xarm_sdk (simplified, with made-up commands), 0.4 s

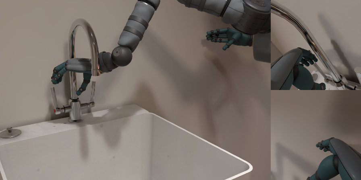R 385 -33 1111, 24 92 -31, 90 -9 42, 96, tips 15 -12 123, 21 106 124, 4 106 125, -13 107 122, -28 104 102. L 404 625 1000, 43 30 -85, -58 -63 -52, 62, tips 14 -8 124, 21 -86 126, 4 -86 125, -12 -87 122, -28 -88 110. Camera -514 936 1255, 82 -51 -28, -53 -85 0
right.set_servo_cartesian([384.9, -33.1, 1110.8, 127.0, -58.5, 132.6])
right.set_gripper_position(850)
right.move_thumb(14.9, -12.0, 123.1)
right.move_index(21.1, 105.6, 124.3)
right.move_middle(3.9, 106.3, 125.3)
right.move_ring(-12.6, 106.7, 121.6)
right.move_little(-28.2, 104.3, 102.2)
left.set_servo_cartesian([403.9, 624.9, 1000.1, -148.7, -5.6, -45.7])
left.set_gripper_position(553)
left.move_thumb(14.5, -8.3, 124.4)
left.move_index(21.0, -85.6, 125.7)
left.move_middle(4.1, -85.7, 125.3)
left.move_ring(-12.4, -86.9, 121.6)
left.move_little(-28.0, -88.2, 109.5)

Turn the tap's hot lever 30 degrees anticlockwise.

right.set_servo_cartesian([384.7, -33.2, 1111.5, 126.8, -58.5, 132.7])
left.set_servo_cartesian([429.9, 645.2, 979.6, -148.5, -6.9, -48.6])
left.set_gripper_position(554)
left.move_thumb(14.6, -7.9, 124.4)
left.move_index(20.9, -85.8, 125.7)
left.move_middle(4.1, -85.9, 125.3)
left.move_ring(-12.5, -86.7, 121.6)
left.move_little(-28.0, -88.1, 109.5)
